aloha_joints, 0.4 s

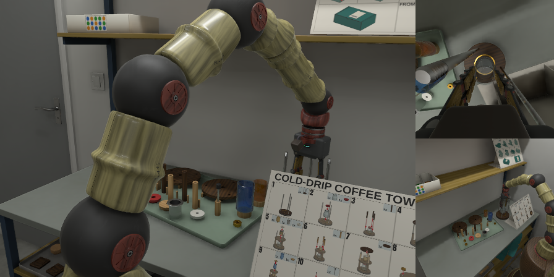R joints 33 23 24 76 0 56 0, 581 -356 971, 1 0 -100, -55 -84 -1, 50. Torso joints 186. Base. Camera -361 -225 1397, 94 17 -28, 19 -98 2
[0.576, 0.408, 0.421, 1.319, 0.007, 0.986, 0.000, 0.38, 0.186, 0.000, 0.000, 0.000]

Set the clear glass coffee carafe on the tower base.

[0.577, 0.410, 0.430, 1.326, 0.004, 0.969, 0.003, 0.31, 0.186, 0.000, 0.000, 0.000]
